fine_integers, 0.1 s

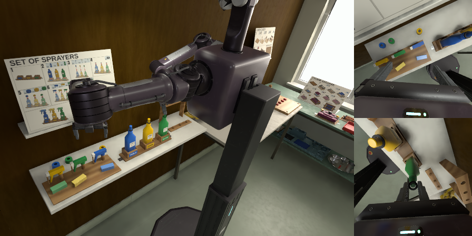R 435 -68 1021, -13 -22 -97, 86 -51 0, 24. L 423 397 1050, 23 -13 -97, -50 -87 0, 110. Base. Camera -351 731 1691, 55 -65 -53, -70 -70 13
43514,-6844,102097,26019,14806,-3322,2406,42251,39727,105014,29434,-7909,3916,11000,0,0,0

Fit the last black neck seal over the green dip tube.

43315,-7148,101934,26016,14800,-3320,1803,42301,39675,105063,29429,-7907,3930,11000,-8,-3,2
